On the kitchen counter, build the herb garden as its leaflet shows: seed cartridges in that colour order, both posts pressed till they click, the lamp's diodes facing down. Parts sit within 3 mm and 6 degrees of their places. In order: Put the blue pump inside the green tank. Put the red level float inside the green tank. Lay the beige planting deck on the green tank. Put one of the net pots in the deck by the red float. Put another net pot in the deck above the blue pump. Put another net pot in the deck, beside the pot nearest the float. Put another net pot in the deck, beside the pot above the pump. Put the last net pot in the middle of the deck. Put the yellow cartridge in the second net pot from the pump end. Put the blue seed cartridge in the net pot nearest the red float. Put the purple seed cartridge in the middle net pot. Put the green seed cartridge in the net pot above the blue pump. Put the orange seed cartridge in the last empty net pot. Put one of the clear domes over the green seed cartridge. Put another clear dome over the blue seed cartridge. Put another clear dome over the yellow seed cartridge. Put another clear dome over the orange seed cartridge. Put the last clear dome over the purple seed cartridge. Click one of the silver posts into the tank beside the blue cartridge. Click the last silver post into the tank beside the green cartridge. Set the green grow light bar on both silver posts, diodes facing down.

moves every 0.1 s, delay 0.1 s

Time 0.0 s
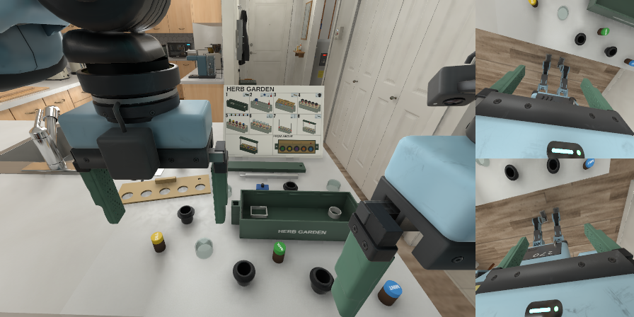C532 R532544268499600499600501500110e609507270 L477546292500600499600500500110e403505280 E500532

hold
L496502502500502500500
L489506506500506500500
L480511512500510500500
L472515517500514500500
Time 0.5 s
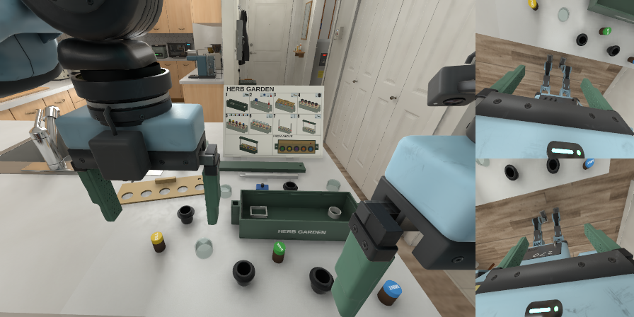C532 R532544268499600499600501500110e608507270 L474548294500600499600500494110e401506280 E500532

L467517519500517500500
L466517520501518500500
L466517520501518500500e476520493
L466518519500518500500e477518491
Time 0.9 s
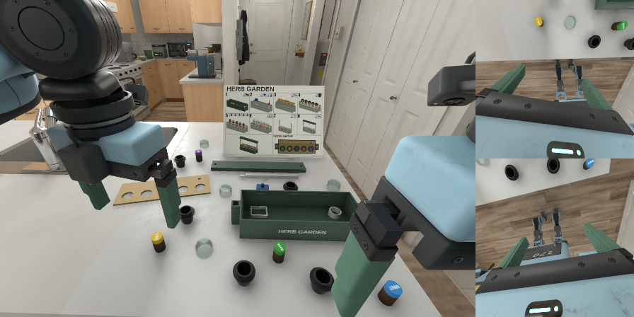C532 R532544268499600499600501500110e609507270 L460556302500600500595500469110e390516279 E500532

L467518519500518500500
L467518520501518500500
L466517520501518501500
L466517520500517501500
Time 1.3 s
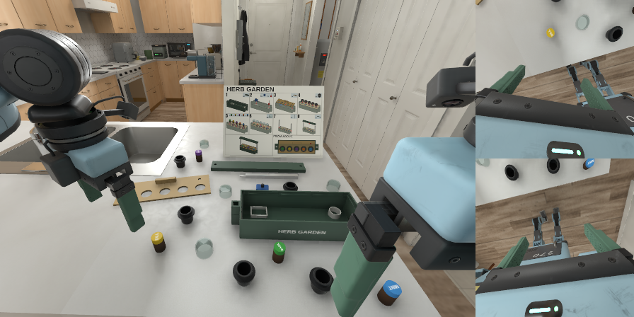C532 R532544268499600499600501500110e609507270 L445564311500600500583500444110e380525275 E500532

L472515517500515500500
L479511512501511500500
L488506507501507500500
L495502503
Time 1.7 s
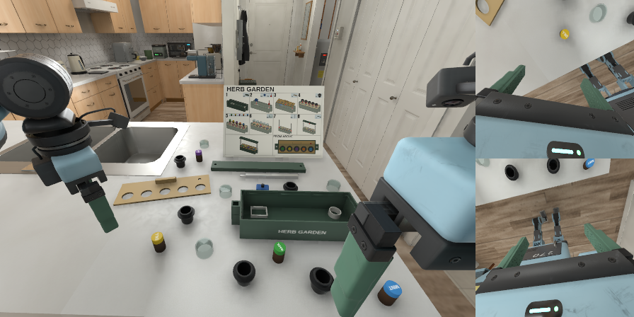C532 R532544268499600499600501500110e609507270 L434570317500600500570500429110e375532272 E500532

hold
hold
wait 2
R499501499499501501500
R496502498497502502500
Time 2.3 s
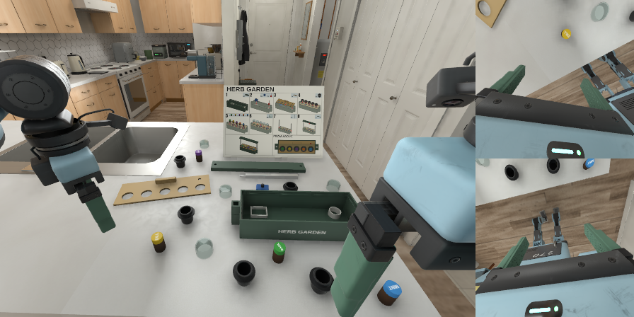C532 R532544268499600499600501499110e609507270 L433570318500600500569500428110e374532271 E500532

R494503497496503504500
R492504495494504505500
R490504493492505506500
R487504493490507508500
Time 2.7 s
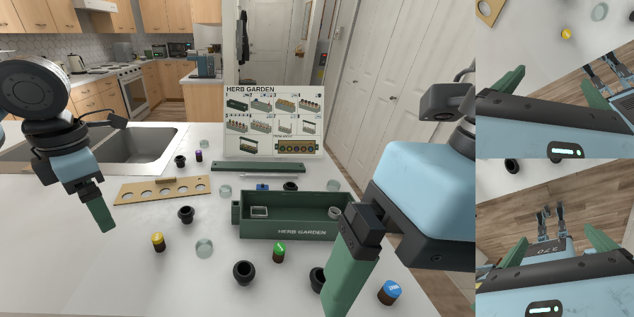C532 R529546267493599492600507494110e609509271 L433570318500600500569500428110e374532271 E500532

R485504492488508509500e505508501
R483503490486509510500
R480501490485511510500
R478498490482513511500 L500500500
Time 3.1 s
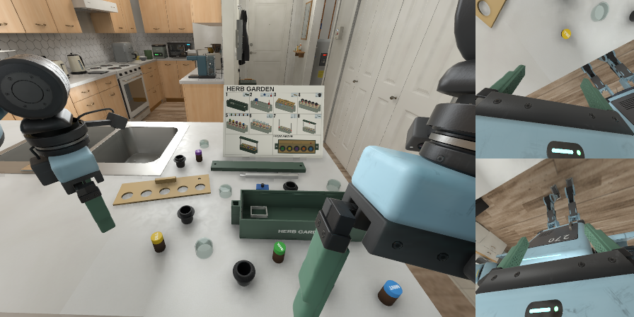C532 R522547263477594475596518479110e610512272 L433570317500600500569500428110e374532271 E500532

R476496491480515512500e507514503
R476492493477517512500e506514502
R475488495475518512500e508516502
R474485499473520512500e507517502
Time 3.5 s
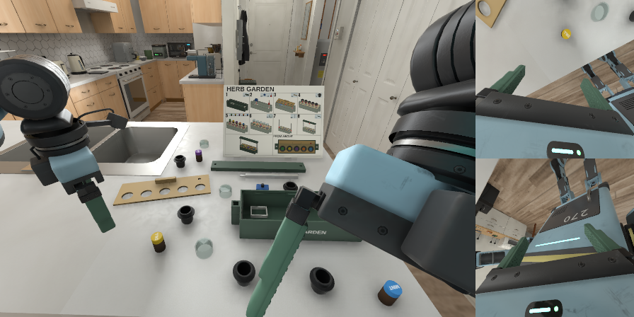C532 R511544259454577456584522450110e612518274 L433570318500600500569500428110e374532271 E500532

R474482505471521512500e506518502
R475480512468523511500e508520501 Le500496500
R476479520466524510500e507519501
R479479529464525510500e508520500
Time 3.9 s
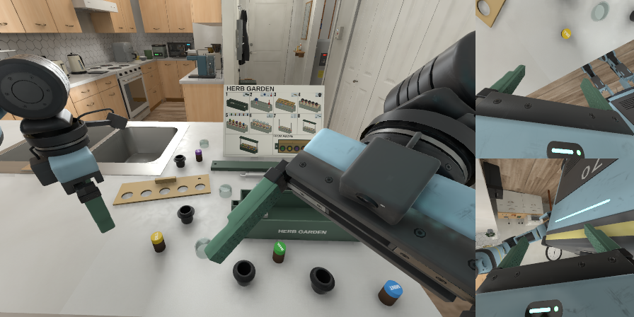C532 R500536263427544448559503419110e615525275 L433570317500600500569500428110e374532271 E500532

R482482539462527509500e508521499
R487487548460528508500e510522497
R492495556459528507500
R498503562457529506500
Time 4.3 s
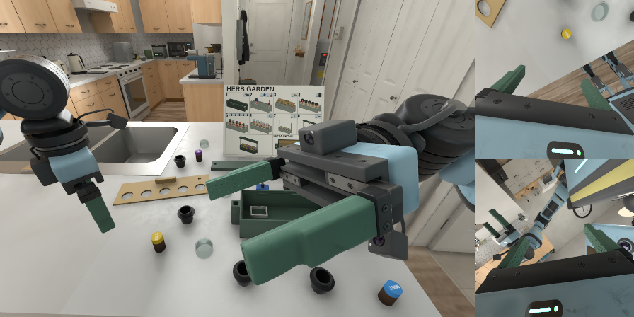C532 R493530281405508469525457413110e619534274 L433570317500600500569500428110e374531271 E500532

R504514567456530505500
R511526570455530504500
R518537569455530503500
R523544564456530502500
